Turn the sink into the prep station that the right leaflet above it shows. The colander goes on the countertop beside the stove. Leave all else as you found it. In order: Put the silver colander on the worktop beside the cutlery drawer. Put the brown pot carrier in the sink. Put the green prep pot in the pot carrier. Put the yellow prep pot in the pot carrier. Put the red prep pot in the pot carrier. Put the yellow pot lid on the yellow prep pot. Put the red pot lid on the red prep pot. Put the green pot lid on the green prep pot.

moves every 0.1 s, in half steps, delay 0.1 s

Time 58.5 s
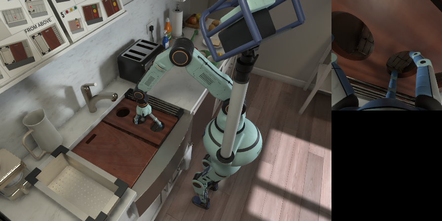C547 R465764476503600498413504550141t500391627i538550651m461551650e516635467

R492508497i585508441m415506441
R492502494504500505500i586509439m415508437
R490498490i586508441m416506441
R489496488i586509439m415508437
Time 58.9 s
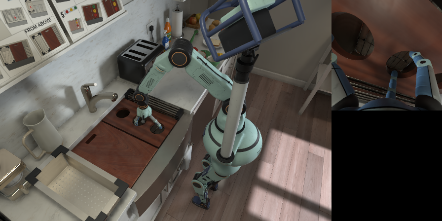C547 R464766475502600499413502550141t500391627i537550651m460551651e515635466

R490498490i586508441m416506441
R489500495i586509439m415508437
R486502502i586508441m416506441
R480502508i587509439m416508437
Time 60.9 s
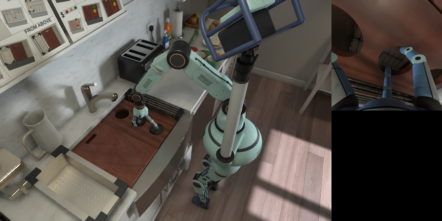C547 R458766476499600500413500550119t500388626i534526654m461527654e513637467

hold
hold
hold
hold
R503486500
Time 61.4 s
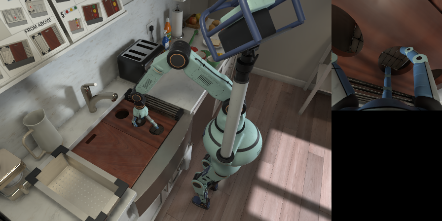C547 R458766476500600500413500550117t500388626i534525653m462526653e513637467

R503468500
R502456501500500500500i506499500m495499500
R499450502i504497499m497497499
R498456503
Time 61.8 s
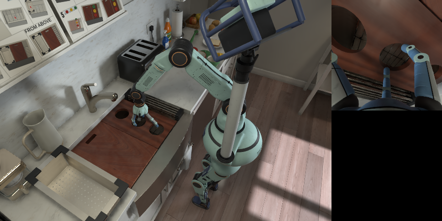C547 R459759476500600500413500550123t500388626i541524653m456524653e518633466

R498466503
R499484502
R500494500
hold
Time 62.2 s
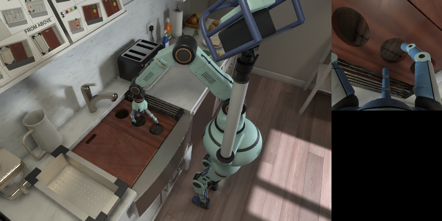C547 R458753477500600500413500550122t500388626i542521652m456522652e520630466

hold
R500476500t500509506i515512496m486512496
R502450501t500515511i518514495m483513495
R511430512500496500500t500515511i516512495
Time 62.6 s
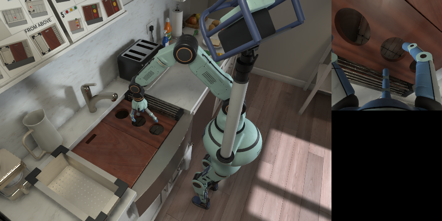C547 R458747477500600500413500550134t500396632i552529650m447530650e522628465

R525428530500490500500t500521514
R546446552500482500500t500525511
R564472569498478499500t500521507
R570486578500476497500m500501499
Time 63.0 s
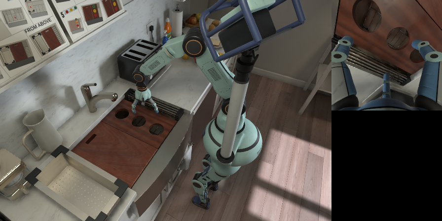C547 R468736487499600499408500539128t500423646i560535647m439534647e533620468

R572490582501474498500t500505500
R573492581500472500500t500503500
R573492581500472500500t500501501i497498501m503498501
R573492581501474498500t500506502i491495502m509495502
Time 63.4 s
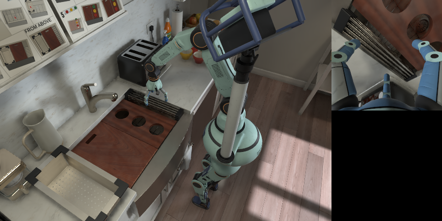C547 R483734505499600499402499520124t500429647i560535647m440535647e542616474

R573492581501474498500t500501500i501500500m499500500
R573492581501474498500i503502499m497502499
R572492582501474498500
R571492580501474498500
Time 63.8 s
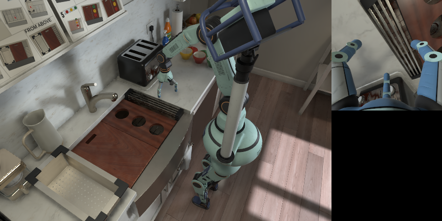C547 R499732522499600499400499500123t500430647i560534647m440535647e550614479

R571492580501474498500
R571492580501474498500
R572492582501474498500
R572492582501474498500
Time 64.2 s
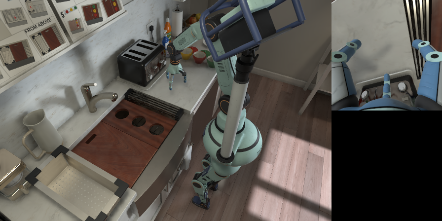C547 R515730539500600499402500480124t500430647i561535646m439535646e555614485

R572492582501474498500
R573492581501474498500
R571492580502474501500
R572494582502474501500
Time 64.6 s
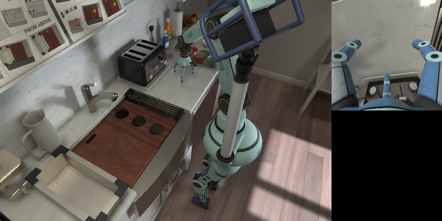C547 R531729557500600499408499461124t500430647i561535646m439535646e560616493

R572492582501474498500
R572492582501474498500
R572492582501474498500
R571492580501474498500
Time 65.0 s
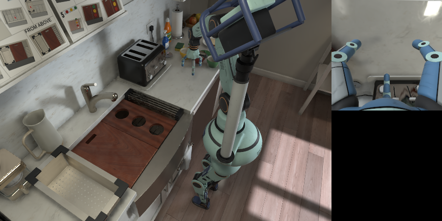C547 R547727575500600499417499444124t500430647i561535646m439535646e566620503

R573494581502474501500
R573494581502474501500
R571494580501474498500
R571494580501474498500
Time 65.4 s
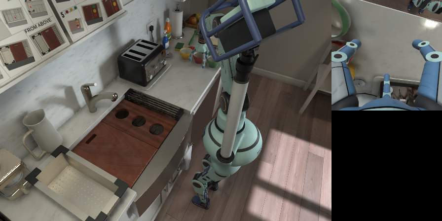C547 R563725592500600499430499429124t500430647i561535646m439535646e572628514

R570496581503474500500
R572498582502474501500
R571500580500474500500
R569500576501476498500
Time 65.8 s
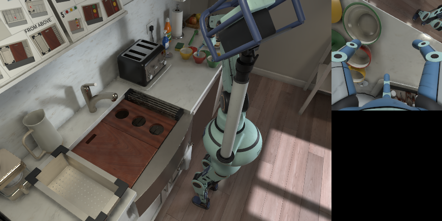C547 R578724609500600499446499416124t500430647i561535646m439535646e579640526

R561500570503478500500
R547502555502482501500
R534502539502488501500
R518500520501494498500
